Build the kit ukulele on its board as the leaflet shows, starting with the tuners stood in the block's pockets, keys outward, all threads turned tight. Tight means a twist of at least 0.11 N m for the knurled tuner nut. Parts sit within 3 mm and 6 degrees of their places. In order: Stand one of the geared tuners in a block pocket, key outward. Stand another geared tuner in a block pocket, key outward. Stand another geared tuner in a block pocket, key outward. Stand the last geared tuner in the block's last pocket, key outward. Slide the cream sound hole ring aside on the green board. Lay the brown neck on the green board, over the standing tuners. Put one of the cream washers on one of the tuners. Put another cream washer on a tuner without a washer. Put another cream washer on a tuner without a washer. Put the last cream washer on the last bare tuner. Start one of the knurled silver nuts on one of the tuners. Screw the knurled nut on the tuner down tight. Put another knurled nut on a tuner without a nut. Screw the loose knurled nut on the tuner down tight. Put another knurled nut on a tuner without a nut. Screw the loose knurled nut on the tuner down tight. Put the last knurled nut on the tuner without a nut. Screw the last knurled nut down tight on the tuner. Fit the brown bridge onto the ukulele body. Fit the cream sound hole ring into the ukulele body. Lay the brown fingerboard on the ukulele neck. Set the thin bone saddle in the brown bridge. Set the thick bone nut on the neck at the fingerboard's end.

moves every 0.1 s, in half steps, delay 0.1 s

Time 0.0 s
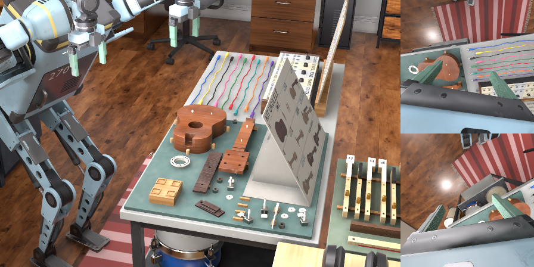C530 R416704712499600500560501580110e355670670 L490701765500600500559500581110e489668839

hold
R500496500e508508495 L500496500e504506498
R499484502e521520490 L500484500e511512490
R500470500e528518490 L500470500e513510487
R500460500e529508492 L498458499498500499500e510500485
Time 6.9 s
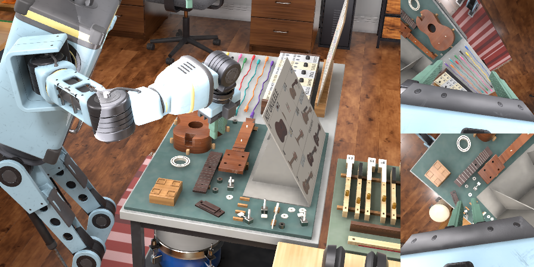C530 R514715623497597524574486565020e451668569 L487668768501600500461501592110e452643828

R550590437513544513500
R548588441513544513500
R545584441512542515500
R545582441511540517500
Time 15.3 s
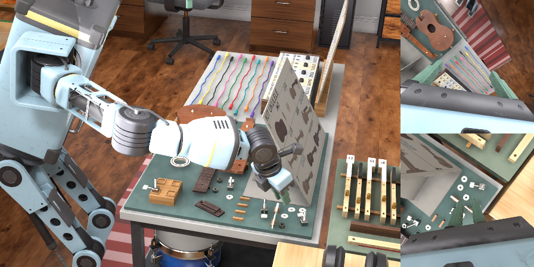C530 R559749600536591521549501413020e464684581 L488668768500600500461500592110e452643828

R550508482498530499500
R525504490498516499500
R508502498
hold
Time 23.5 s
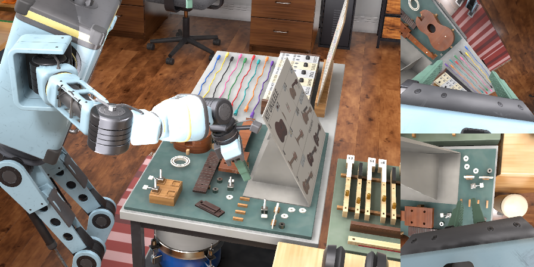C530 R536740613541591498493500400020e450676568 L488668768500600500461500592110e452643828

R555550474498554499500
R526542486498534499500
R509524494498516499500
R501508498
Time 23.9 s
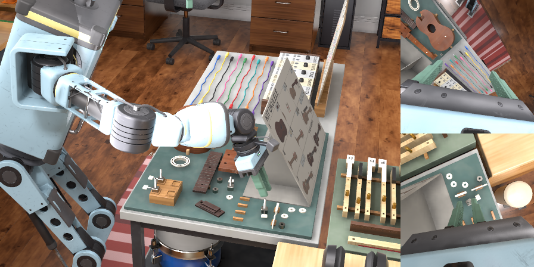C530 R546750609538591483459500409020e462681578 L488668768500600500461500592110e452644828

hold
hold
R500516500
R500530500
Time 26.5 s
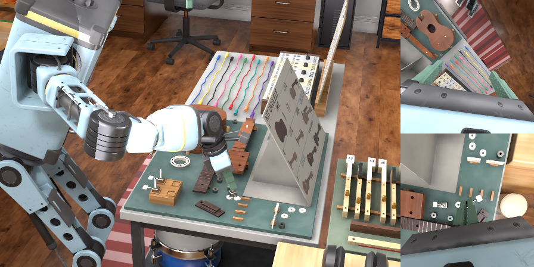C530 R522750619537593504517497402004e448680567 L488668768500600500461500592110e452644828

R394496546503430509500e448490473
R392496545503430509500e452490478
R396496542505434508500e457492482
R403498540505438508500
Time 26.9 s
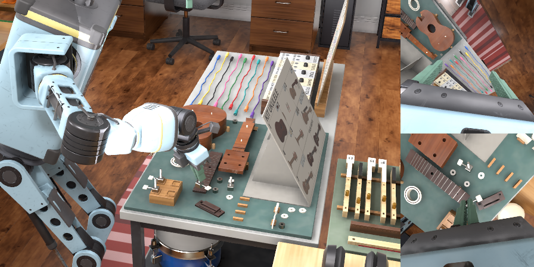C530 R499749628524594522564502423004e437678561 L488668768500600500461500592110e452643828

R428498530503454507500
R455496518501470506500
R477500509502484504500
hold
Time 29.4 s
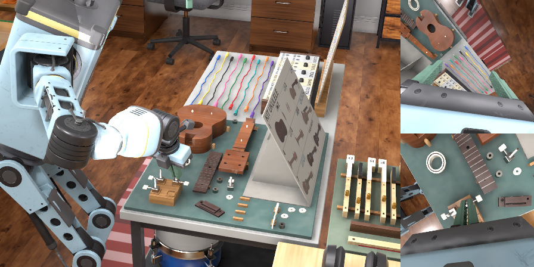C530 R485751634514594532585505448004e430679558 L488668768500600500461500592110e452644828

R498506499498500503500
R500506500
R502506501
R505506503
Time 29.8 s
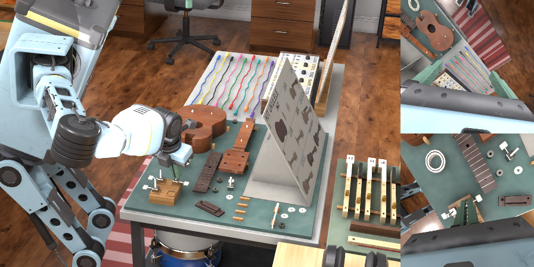C530 R485751634512595530585506448004e432679559 L488668768500600500461500592110e452644828

R505506503501500498500
R502508501507500490500
R498508499511500479500
R497510498509500482500
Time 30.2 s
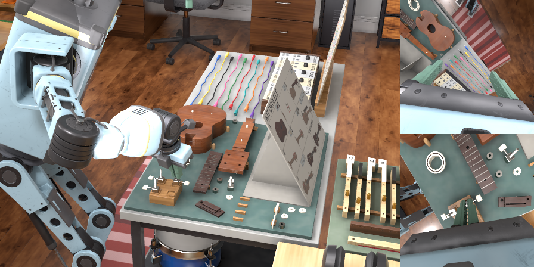C530 R485752634517593533585503448004e431679559 L488668768500600500461500592110e452644828

R498512499
R498512499
hold
hold
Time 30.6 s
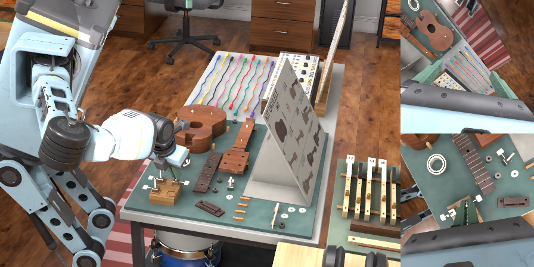C530 R485752634522591535585500448004e426680557 L488668768500600500461500592110e452644828

hold
R500508500503500495500
R500504500507500490500
R500500500509500487500
R502498501509500487500
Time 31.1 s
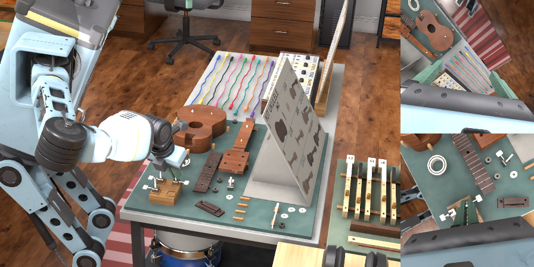C530 R485752634525589538585498448004e423680557 L488668768500600500461500592110e452644828

R503502502505500492500
R503506502
R502506501
R498506499
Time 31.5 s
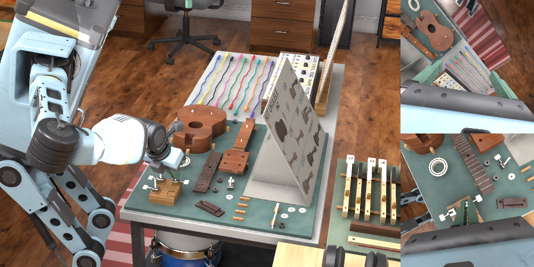C530 R484751633530586541585495448004e420680556 L487668767500600500461500592110e452644828

R494506498
R492508497499500502500
R497508498492500512500 L500500500
R502510501488500523500
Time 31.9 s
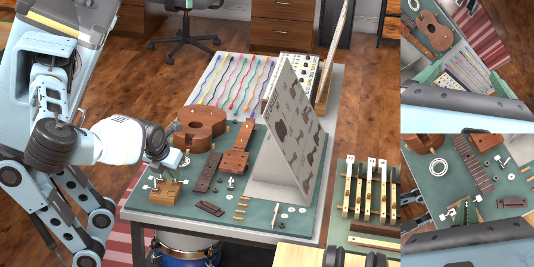C530 R484751633531586541585494448004e419680556 L488668768500600500461500592110e452644828

R503512502490500520500
R503512502
hold
hold
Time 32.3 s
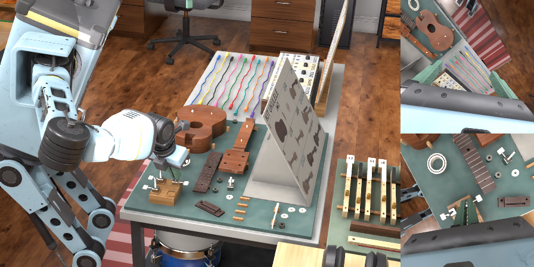C530 R485752634521591536585500448004e426680557 L488668768500600500461500592110e452644828

hold
R502506501
R502502501
hold
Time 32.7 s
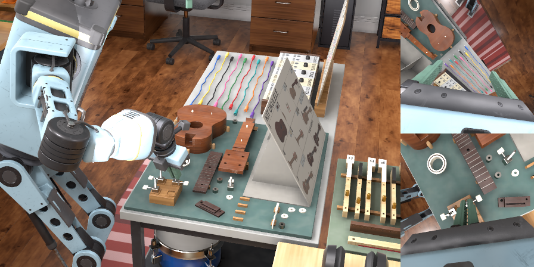C530 R485752634521591536585500448004e426680557 L488668768500600500461500592110e452644828

hold
R502502501
R503502499
R501502498
hold
R499502497
R498502499
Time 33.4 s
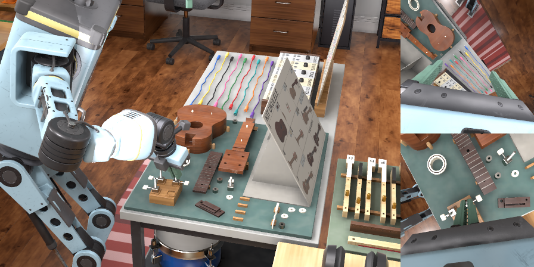C530 R485752634521591536585500448004e426680557 L488668768500600500461500592110e452644828

Re502496501
R499502502
hold
R500504500
R501506498
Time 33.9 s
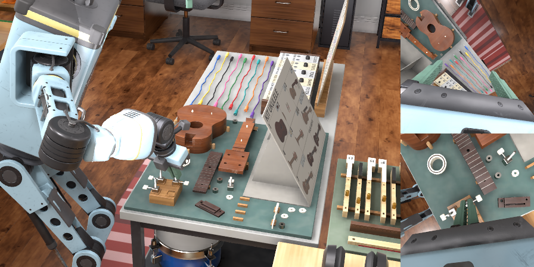C530 R485752634521591536585500448004e426679557 L488668768500600500461500592110e452643828

R501510498
hold
hold
hold
R500504500492500512500
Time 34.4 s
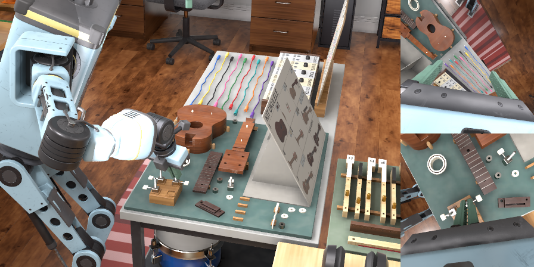C530 R485752634521591536585500448004e426679557 L488668768500600500461500592110e452643828

R500500500489500521500
R500500500491500518500
R500504500
R500506500
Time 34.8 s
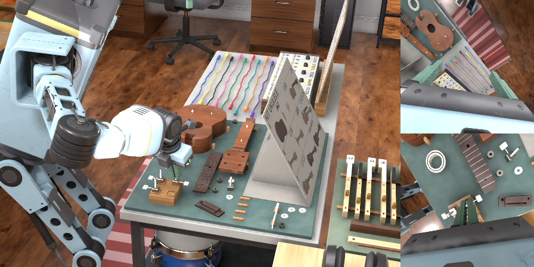C530 R485751634512594531585506448004e432679559 L488668768500600500461500592110e452643829

R503506502
R505506503
R507506504
hold
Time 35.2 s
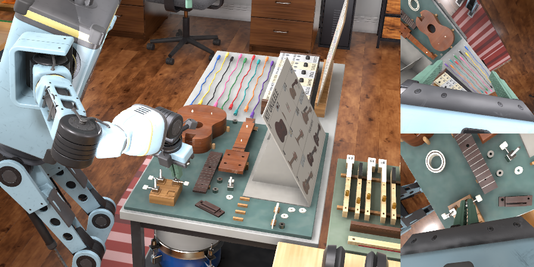C530 R485751634512595530585506448004e433679559 L488668768500600500461500592110e452643828

hold
R502506501503500492500
R500506500506500487500
R497504498510500485500
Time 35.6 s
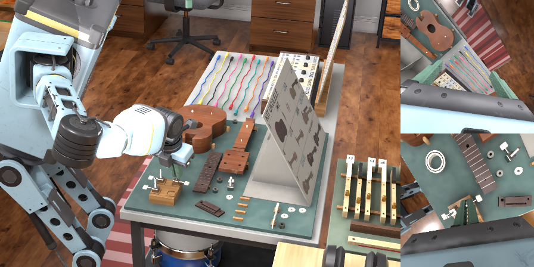C530 R485751634513594530585505448004e432679559 L488668768500600500461500592110e452643828

R497504498509500487500
hold
R498502499501500498500
hold
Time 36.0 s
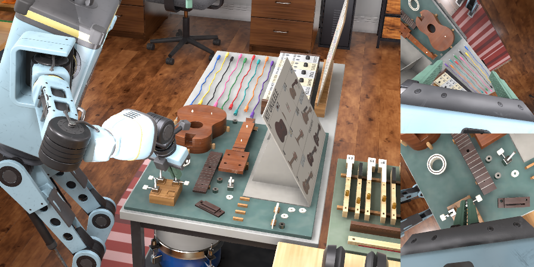C530 R485752634521591536585500448004e426680557 L488668768500600500461500592110e452643829

hold
R500502500500500500511
hold
R500500500
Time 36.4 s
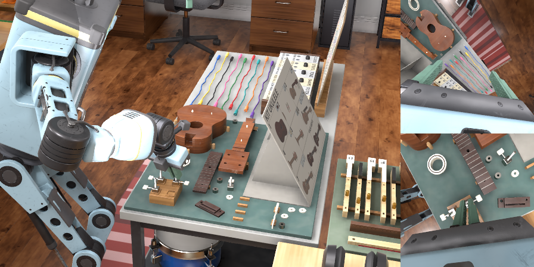C530 R485752634522591536585500448014e426680557 L488668768500600500461500592110e452643828

hold
hold
hold
R500474500500500500505
R507450500500504500500
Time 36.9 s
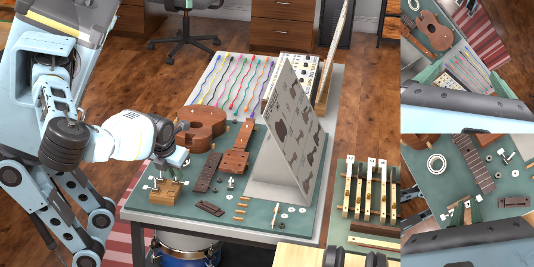C530 R485751634521591536585500448015e426680557 L488668768500600500461500592110e452643828

R543454504500524500500e526482505
R581476507499546502500
R609496509499558502500
R619510508500562500500
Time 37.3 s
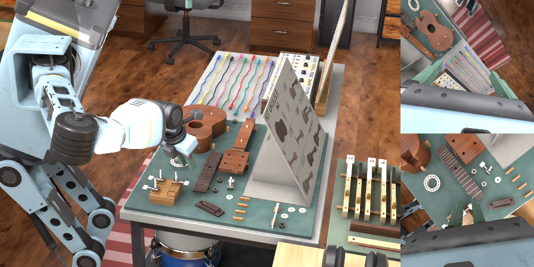C530 R497743635529591529571500430020e431677559 L488668768500600500461500592110e452644828

R617520507500562500500
R605522506500558500500e584512550
R574524503499542497500e559510541
R544524502499526497500
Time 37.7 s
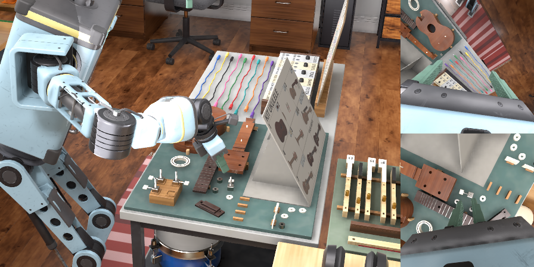C530 R518747636537591516538500408020e451680569 L488668768500600500461500592110e452644828

R517518499500514500500
hold
hold
hold
R500516500
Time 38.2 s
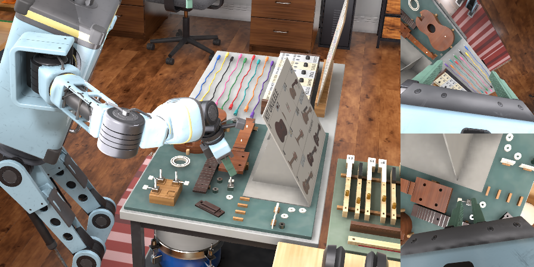C530 R524750637540591511526500403020e455681572 L488668768500600500461500592110e452643828

R500530500
R500536500
R501532498
R500526500
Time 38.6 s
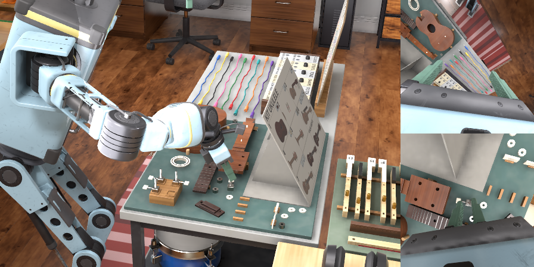C530 R524755637540591511526500404020e456684573 L488668768500600500461500592110e452643828

R500518500
R500510500
R500504500
hold
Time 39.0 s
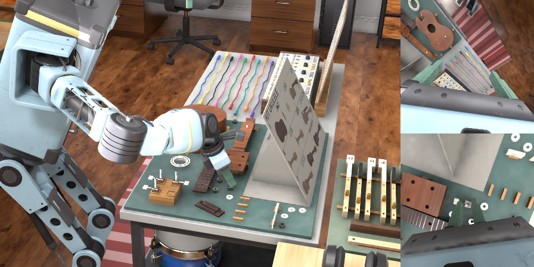C530 R524759637540591511526500404020e456686574 L488668768500600500461500592110e452643828

hold
R500500500500500500480
hold
hold
